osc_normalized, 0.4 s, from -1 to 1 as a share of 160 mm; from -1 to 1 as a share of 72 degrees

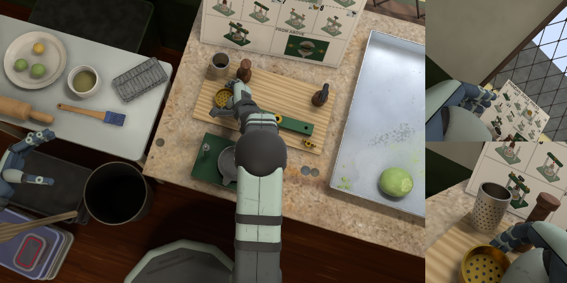R 586 -352 32, 28 37 -89, 79 -61 -1, 57, tips 13 3 104, 20 72 105, 5 73 105, -8 34 56. L 482 59 349, -13 -99 5, -98 14 12, 81, tips 13 10 103, 18 -89 104, 3 -89 105, -11 -90 102. Base. Camera 249 -194 1093, 21 -7 -98, -32 -95 0

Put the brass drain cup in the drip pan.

[0.001, 0.002, 0.001, 0.006, -0.001, 0.000, 0.05, 0.004, 0.081, -0.005, -0.005, -0.038, -0.003, 0.000, -0.030, -0.006, 0.000, 0.000, -0.013, 0.000, 0.000, 0.000, 0.000, 0.000, 0.000, -1.00, 0.000, 0.000, 0.000, 0.000, 0.000, 0.000, 0.000, 0.000, 0.000, 0.000, 0.000, 0.000, 0.000, 0.000, 0.000]
